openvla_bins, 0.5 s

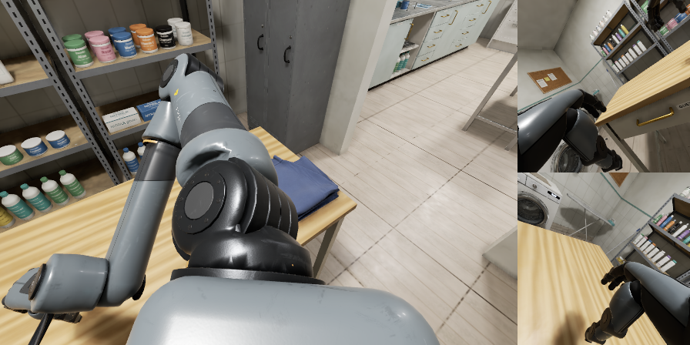R -399 263 471, -17 67 72, -96 -29 4, 80, tips 16 -1 124, 28 95 125, 6 95 125, -17 95 121. L -404 636 250, -49 39 78, 72 68 12, 80, tips 16 2 124, 28 -95 125, 6 -95 125, -17 -95 121. Base. Head -86 45. Camera 1504, 0 -71 -71

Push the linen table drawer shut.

done
